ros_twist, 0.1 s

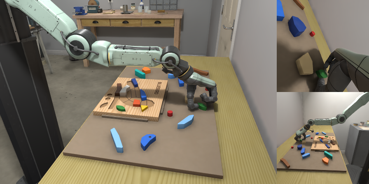R 650 505 22, 30 -9 -95, 39 92 4, 22, tips 22 28 129, 22 85 130, 7 52 89, -13 48 80. Base. Camera 1062 -184 509, -68 57 -47, 66 75 -4

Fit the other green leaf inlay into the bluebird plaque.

twist: {linear: {x: 0.000, y: 0.000, z: 0.000}, angular: {x: 0.00, y: 0.00, z: 0.00}}
gripper: {position: 0.020}
thumb: {thumb_x: 0.000, thumb_y: 0.000, thumb_z: 0.000}
index: {index_x: 0.000, index_y: 0.020, index_z: 0.010}
middle: {middle_x: -0.003, middle_y: 0.000, middle_z: 0.010}
ring: {ring_x: 0.000, ring_y: 0.000, ring_z: 0.000}
cmd_vel: {linear: {x: 0.000, y: 0.000}, angular: {z: 0.00}}
